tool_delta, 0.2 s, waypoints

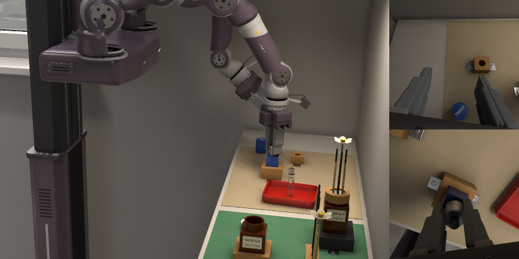R 243 657 1756, 1 100 0, 43 0 -90, 26. L 254 592 1956, 73 67 -11, -29 16 -94, 60. Base. Camera 1596, 1 33 95, 100 -2 0

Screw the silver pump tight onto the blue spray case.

R500500502500500501474 L500500500 B500500500
